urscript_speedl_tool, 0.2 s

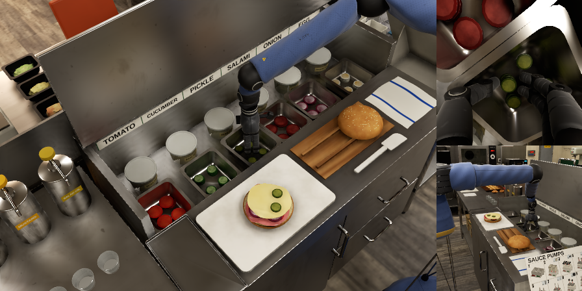R 30 1342 1115, 1 100 -1, 5 -1 -100, 37, tips 0 -31 176, 15 29 178, -15 29 178. Base. Camera 1369, -5 77 64, 100 7 0

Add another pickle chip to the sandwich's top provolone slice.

speedl(in_tool([0.000, 0.000, 0.000, 0.00, 0.00, 0.00]), a=5)
rq_move(198)
set_thumb([0.000, 0.010, -0.001])
set_index([0.000, -0.011, 0.000])
set_middle([0.000, -0.007, 0.000])
set_base([0.000, 0.000, 0.00])
